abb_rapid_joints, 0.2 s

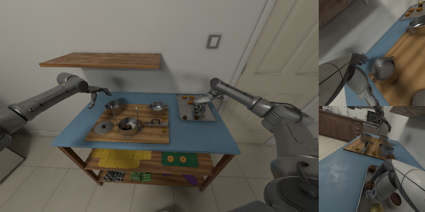R joints 47 66 -41 77 117 -81 -45, 608 -409 31, -32 15 -94, 43 90 -1, 13, tips 15 29 135, 17 68 136, 7 47 73, -11 45 64. L joints 70 49 -59 76 79 -56 5, 820 226 115, 1 0 -100, -82 57 -1, 104, tips 6 32 120, 25 -134 120, 7 -133 121, -11 -135 117. Torso joints 641. Base. Head -14 38. Camera 141 -22 552, 76 -19 -62, -24 -97 0
T_ROB_R: MoveAbsJ [46.5,66.4,-40.5,76.8,117.5,-81.2,-45.2], vmax, fine, tool0;
T_ROB_R: g_MoveTo 12.6;
T_ROB_R: Set_thumb [15.0,29.0,134.6];
T_ROB_R: Set_index [16.6,68.1,135.9];
T_ROB_R: Set_middle [7.3,47.4,72.6];
T_ROB_R: Set_ring [-10.7,44.6,64.2];
T_ROB_L: MoveAbsJ [70.1,48.8,-58.8,75.6,78.5,-56.3,4.7], vmax, fine, tool0;
T_ROB_L: g_MoveTo 103.7;
T_ROB_L: Set_thumb [6.5,31.6,119.6];
T_ROB_L: Set_index [25.1,-133.9,120.5];
T_ROB_L: Set_middle [6.7,-133.5,120.6];
T_ROB_L: Set_ring [-11.0,-134.6,116.8];
Set_torso [641.2];
Set_base [0.0,0.0,0.0];
Set_head [-13.8,37.9];

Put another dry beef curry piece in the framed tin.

T_ROB_R: MoveAbsJ [47.3,67.5,-39.5,78.0,118.6,-82.2,-43.7], vmax, fine, tool0;
T_ROB_R: g_MoveTo 0.0;
T_ROB_R: Set_thumb [15.0,36.2,133.2];
T_ROB_R: Set_index [17.6,60.9,134.1];
T_ROB_R: Set_middle [7.2,47.3,72.4];
T_ROB_R: Set_ring [-10.7,44.6,64.1];
T_ROB_L: Set_thumb [6.4,32.7,118.8];
T_ROB_L: Set_middle [6.6,-134.3,120.3];
